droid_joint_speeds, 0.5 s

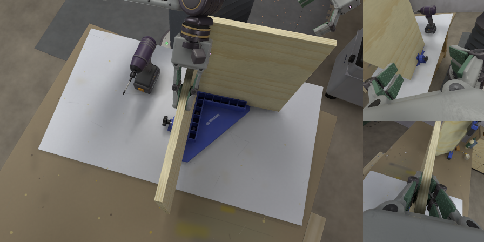R joints -38 117 66 93 -110 93 63, 631 -511 508, 54 -48 -69, -67 -74 -1, 18. L joints 63 35 -40 101 111 -85 137, 526 19 340, -17 -79 -59, -97 23 -3, 112. Torso joints 405. Camera 877 -660 1207, -27 16 -95, 50 87 0

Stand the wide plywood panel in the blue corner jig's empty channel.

[-0.01, -0.04, -0.03, 0.07, 0.01, -0.01, 0.05, 1.00, 0.00, 0.00, 0.00, 0.00, 0.00, 0.00, 0.00, 0.00, 0.000]
